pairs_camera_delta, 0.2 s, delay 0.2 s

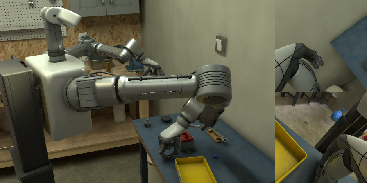R 130 276 1125, -3 94 35, -94 9 -34, 1, tips 18 38 122, 19 62 124, 7 49 68, -11 47 60. L 88 -54 1503, 3 93 37, -96 13 -23, 67, tips 12 -9 134, 26 -92 136, 6 -93 136, -11 -44 71. Base. Camera 692, -4 -93 -37

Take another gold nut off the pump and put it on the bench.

R: position x=-1 y=+11 z=+4 rotation rx=+0.2 ry=+0.0 rz=-0.2 grip=-1 thumb thumb_x=-1 thumb_y=+11 thumb_z=-4 index index_x=+2 index_y=-12 index_z=-6 middle middle_x=+0 middle_y=-1 middle_z=+0 ring ring_x=+0 ring_y=+0 ring_z=+0 | L: position x=-1 y=-1 z=-1 rotation rx=+0.1 ry=+0.0 rz=+0.0 grip=-1 thumb thumb_x=+0 thumb_y=+0 thumb_z=+0 index index_x=+0 index_y=+0 index_z=+0 middle middle_x=+0 middle_y=+0 middle_z=+0 ring ring_x=+0 ring_y=+0 ring_z=+0 | base forward=+0 left=+0 turn_left=+0.0
